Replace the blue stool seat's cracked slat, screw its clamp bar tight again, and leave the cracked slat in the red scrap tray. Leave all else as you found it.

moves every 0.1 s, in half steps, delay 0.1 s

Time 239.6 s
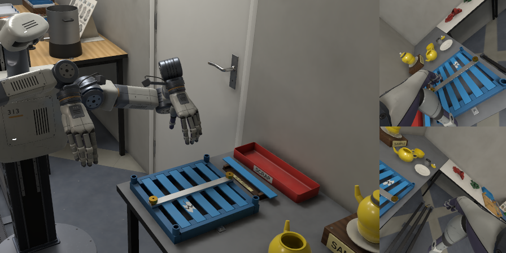C528 R431663515500600500553500415096t515488623i521606624m504606625r487607622l472604602e351623487 L497679577500600500447500585096t515512623i521394624m504394625r487393622l472396602e480686658

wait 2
Li501500500r500511501l500502501
Li502500500m501500500r500542494l502524507
Li502500500m502500500r502563467l506554496
Lr503550448l507561468
Lr502523457l505538455
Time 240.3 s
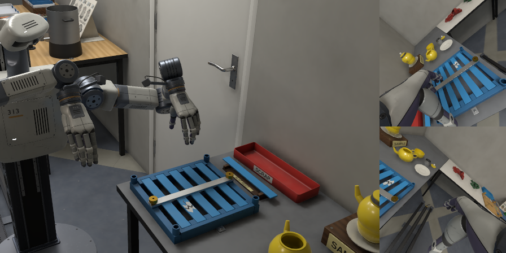C528 R431663515500600500553500415096t515488623i521606624m504606625r487607622l472604602e351623487 L497679577500600500447500585096t515512623i523395624m505394625r488450602l476438605e480686658

Ll501511465
Ll500500486
Lr500500498l501500497
Lr500500498l501500498
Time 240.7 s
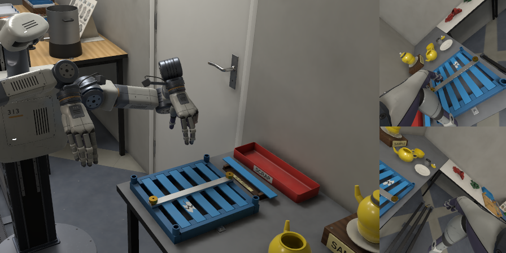C528 R431663515500600500553500415096t515488623i521606624m504606625r487607622l472604602e351623487 L497679577500600500447500585096t515512623i523394624m506394625r490461570l479462563e480686658

Ri501500500r500489501l500498501 Lr500500498
Ri502500500m501500500r500458494l502476507 Lr500500498
Ri502500500m502500500r502437467l506446496 Ll500500499
Rm502500500r503450448l507439468
Rl505462455 Lr500499499l500499499
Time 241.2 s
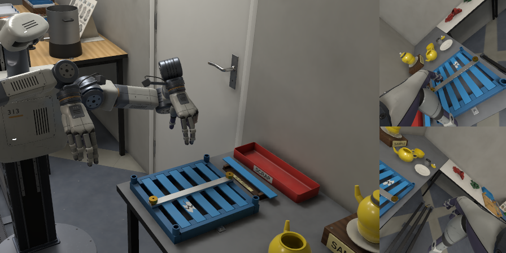C528 R431663515500600500553500415096t515488623i523605624m505606625r488550602l476562605e351623487 L497679577500600500447500585096t515512623i523394624m506394625r490461568l479462561e480686658

Rl501489465
Rl500500486 Lr500499499
Rr500500495l501500495
R500498500l501501496 L500498500
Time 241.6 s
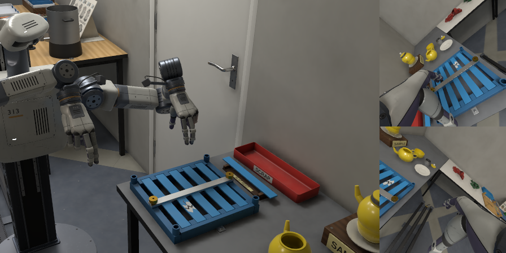C528 R431663515500600500553500415096t515488623i523606624m506606625r490540570l478538563e351623487 L497679577500600500447500585096t515512623i523394624m506394625r490460567l479461560e480686658

R500492500r500501497l500501497e500492500 L500492500e500492500
R500482500e500480500 L500482500e500482500
R500470500e500470500 L500470500e500470500
R500462500e500462500 L500462500e500462500
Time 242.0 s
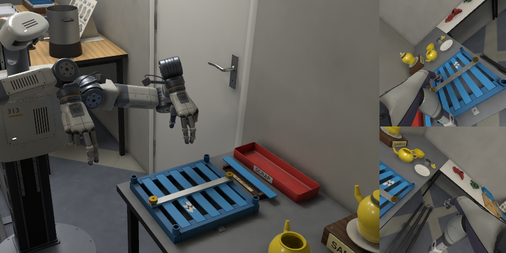C528 R431661515500600500553500415096t515488623i523606624m506606625r490540566l479539560e351620487 L497677577500600500447500585096t515512623i523394624m506394625r490460566l479461560e480683658

R500454500e500456500 L500454500e502454499
R500444500e498450501 L500444500e503446500
R500444500e498450501 L500446500e503446500
R500448500e498452501 L500448500e503448500
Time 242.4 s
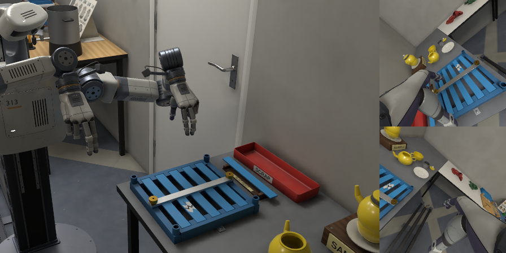C528 R431651515500600500553500415096t515488623i523606624m506606625r490540566l479539560e351611487 L497668577500600500447500585096t515512623i523394624m506394625r490460566l479461560e481674658

R500456500e500456500 L500456500e500456500
R500456500e500456500 L500456500e500456500
R500458500e500456500 L500458500e499458498
R500456500e500454500 L500454500e500456500
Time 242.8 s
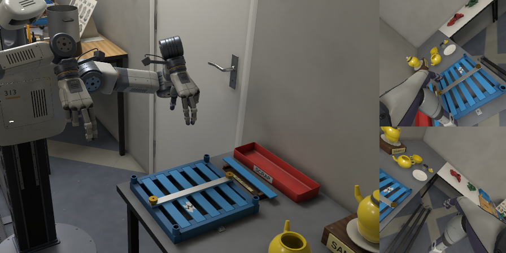C528 R431643515500600500553500415096t515488623i523606624m506606625r490540566l479539560e351602487 L497659577500600500447500585096t515512623i523394624m506394625r490460566l479461560e481665658

R500456500e500454500 L500456500e500456500
R500456500e500456500 L500456500e500456500
R500458500e500456500 L500458500e500458500
R500456500e500456500 L500456500e500458500
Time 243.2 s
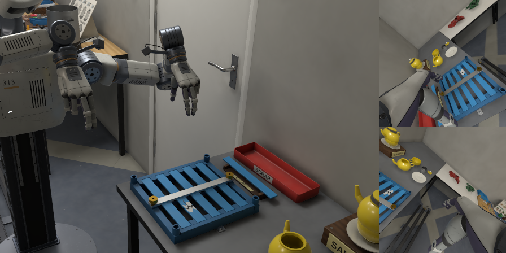C528 R431634515500600500553500415096t515488623i523606624m506606625r490540566l479539560e351594487 L497650577500600500447500585096t515512623i523394624m506394625r490460566l479461560e481657658

R500458500e500456500 L500458500e500458500
R500456500e500456500 L500456500e500456500
R500458500e502458499 L500458500e498456501
R500454500e500454500 L500454500e500454500
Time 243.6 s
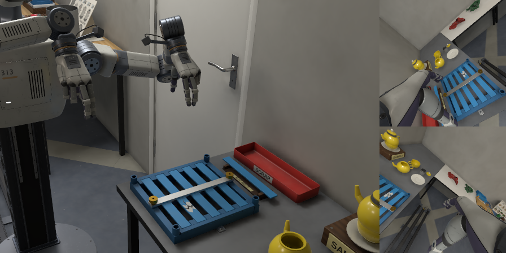C528 R431626515500600500553500415096t515488623i523606624m506606625r490540566l479539560e351585487 L497642577500600500447500585096t515512623i523394624m506394625r490460566l479461560e481648658

R500454500e500454500 L500454500e500454500
R500454500e500454500 L500454500e500454500
R500452500e500454500 L500454500e500454500
R500452500e500454500 L500452500e500454500
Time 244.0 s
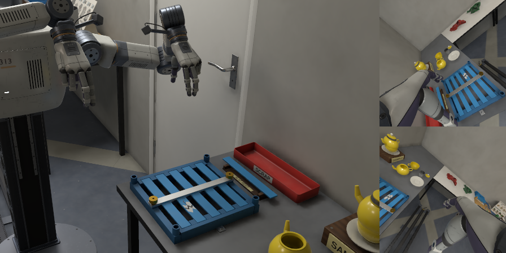C528 R431617515500600500553500415096t515488623i523606624m506606625r490540566l479539560e351577487 L497633577500600500447500585096t515512623i523394624m506394625r490460566l479461560e481639658

R500454500e500454500 L500454500e500454500
R500456500e500454500 L500456500e500454500
R500456500e500454500 L500456500e500456500
R500456500e500456500 L500456500e500456500
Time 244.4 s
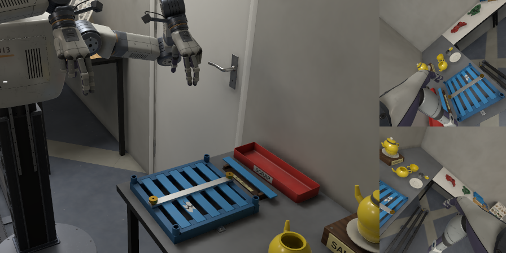C528 R431608515500600500553500415096t515488623i523606624m506606625r490540566l479539560e351568487 L497625577500600500447500585096t515512623i523394624m506394625r490460566l479461560e481631658

R500456500e500456500 L500454500e500456500
R500456500e500456500 L500456500e500456500
R500458500e500456500 L500458500e500456500
R500464500e502460499 L500464500e497462500
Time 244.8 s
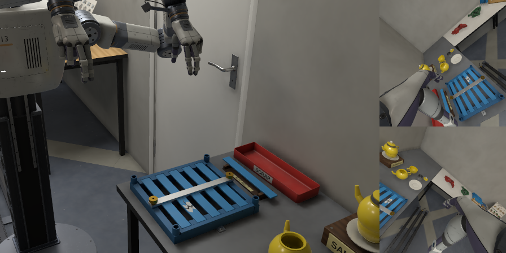C528 R431600515500600500553500415096t515488623i523606624m506606625r490540566l479539560e351560487 L497616577500600500447500585096t515512623i523394624m506394625r490460566l479461560e481622658

R500472500e502464496 L500472500e496470501
R500482500e500476497 L500482500e496480501
R500492500 L500492500
hold
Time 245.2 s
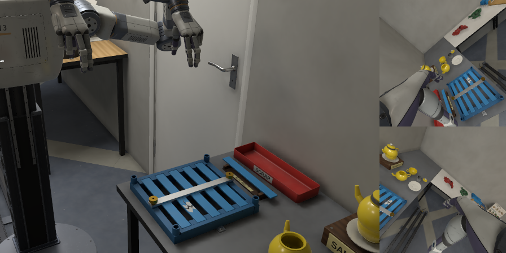C528 R431595515500600500553500415096t515488623i523606624m506606625r490540566l479539560e351555487 L497611577500600500447500585096t515512623i523394624m506394625r490460566l479461560e480618658

hold
hold
hold
B502500503
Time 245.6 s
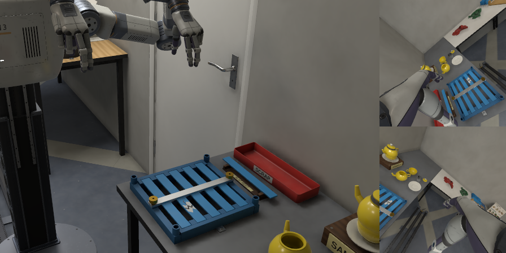C528 R431595515500600500553500415096t515488623i523606624m506606625r490540566l479539560e351555487 L497611577500600500447500585096t515512623i523394624m506394625r490460566l479461560e480618658

B507500511
B514500522
B523500533
B530499543
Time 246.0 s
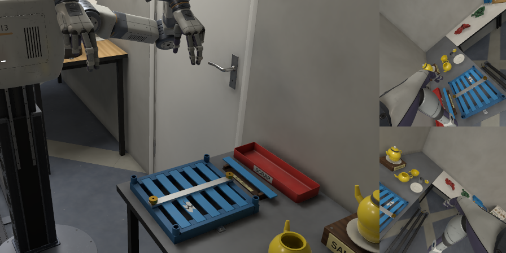C528 R438595516500600500557500418096t515488623i523606624m506606625r490540566l479539560e360555482 L500611581501600500442500582096t515512623i523394624m506394625r490460566l479461560e479618661

B537498553
B543496563
B548493569
B551491574
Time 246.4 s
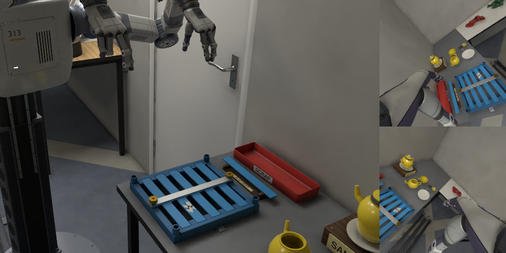C528 R460595516500600500571500429096t515488623i523606624m506606625r490540566l479539560e388555470 L510611591500600500429500571096t515512623i523394624m506394625r490460566l479461560e475618666

B555488579
B556483582
B556480582
B554478581
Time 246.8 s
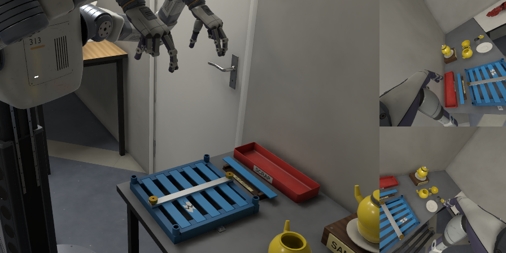C528 R485595518500600500585500448096t515488623i523606624m506606625r490540566l479539560e426555458 L517611603500600500415500552096t515512623i523394624m506394625r490460566l479461560e465618669

B551474580
B546473576
B541473570
B535474562
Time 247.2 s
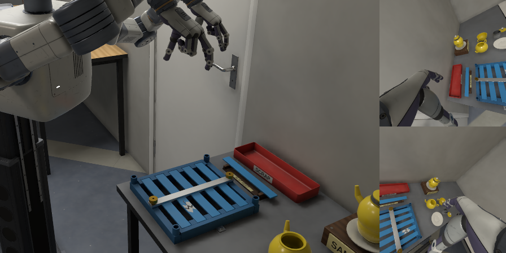C528 R504595523500600500595500468096t515488623i523606624m506606625r490540566l479539560e459555451 L515611613500600500405500532096t515512623i523394624m506394625r490460566l479461560e450618665

B529476555
B523479547
B517484536
B512488526
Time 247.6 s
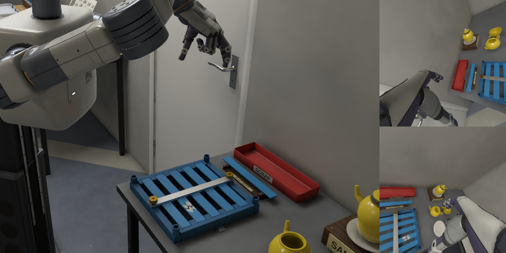C528 R512595527500600500598500481096t515488623i523606624m506606625r490540566l479539560e478555450 L511611618500600500402500518096t515512623i523394624m506394625r490460566l479461560e439618661

B506493515
hold
hold
hold
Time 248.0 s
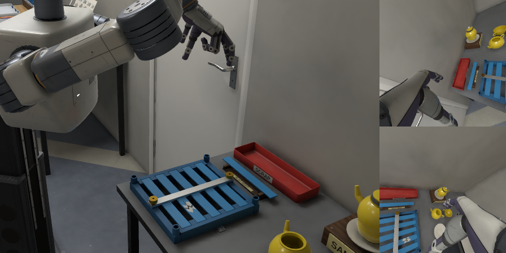C528 R513595529500600500599500484096t515488623i523606624m506606625r490540566l479539560e482555450 L510611619500600500401500516096t515512623i523394624m506394625r490460566l479461560e437618660

hold
hold
hold
R500500500
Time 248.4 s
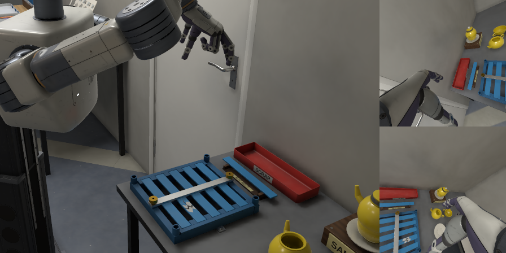C528 R513595529500600500599500484096t515488623i523606624m506606625r490540566l479539560e481555450 L510611619500600500401500516096t515512623i523394624m506394625r490460566l479461560e437618660

R498502504504500502500
R493508511507500505500
R491516518513500510500e505510496
R486524527520500514500e506514495
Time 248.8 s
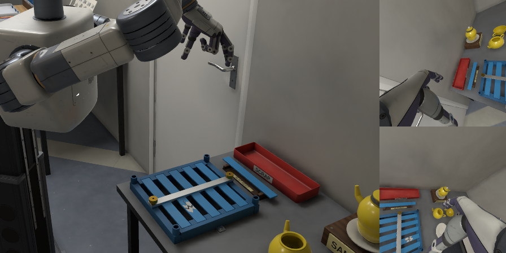C528 R512596531497600504599503484096t515488623i523606624m506606625r490540566l479539560e482556450 L510611619500600500401500516096t515512623i523394624m506394625r490460566l479461560e437618660

R482528534528500518500e508520491
R474530543535502523500e511528488
R466530550540502529500e512534487
R460530555547506536500e513540484
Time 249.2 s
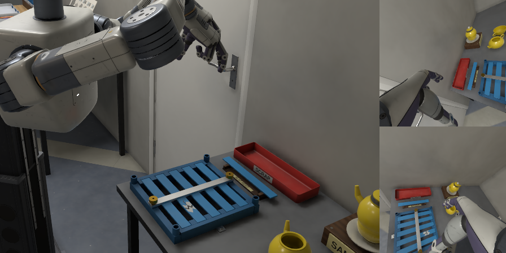C528 R507602539484595526597520486096t515488623i523606624m506606625r490540566l479539560e484560448 L510611619500600500401500516096t515512623i523394624m506394625r490460566l479461560e437618660

R452526561552508543500e514546483
R448518565557512549500e514552480
R443506566561516556500e514558480
R442492568563520565500e513562478
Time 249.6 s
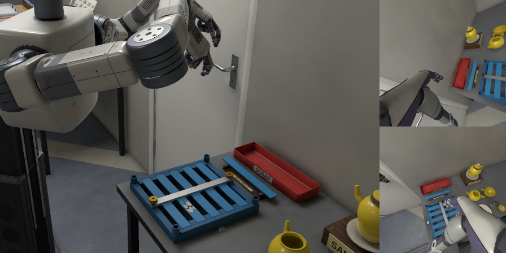C528 R497605553462571559585552492096t515488623i523606624m506606625r490540566l479539560e487570444 L510611619500600500401500516096t515512623i523394624m506394625r490460566l479461560e437618660

R444478563565524573500e510566478
R451464557566528583500e508570475
R463450549566532591500e505576472
R480436538564534598500e503578479
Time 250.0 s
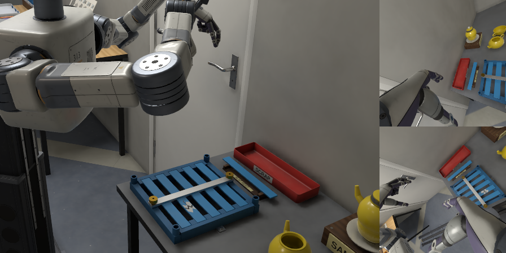C528 R487596566453516587549586511096t515488623i523606624m506606625r490540566l479539560e488582440 L510611619500600500401500516096t515512623i523394624m506394625r490460566l479461560e437618660

R496430527564534606500e500586479
R513426512564532613500e496588480
R528430499566530617500e492600481
R545436488568526623500e488614492
